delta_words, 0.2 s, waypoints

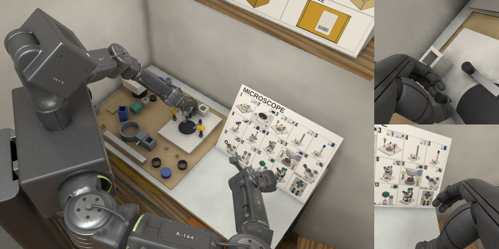R 219 1008 571, -10 95 29, 94 0 33, 55, tips 13 6 104, 20 73 105, 5 73 106, -8 34 55, -18 32 50. L 8 1235 1041, -2 100 -1, -75 -2 -66, 21, tips 13 -21 104, 20 -56 105, 5 -55 106, -8 -33 53, -18 -33 49. Base. Camera 1278, 0 78 62, 100 0 0

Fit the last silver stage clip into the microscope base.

R right 0 open 1t500500500i500500500m500500500l500501499 L left 1 up 24 near 5 cw 2 open 1t500501500i500500500m500500500r500500501l500500500 B500500500
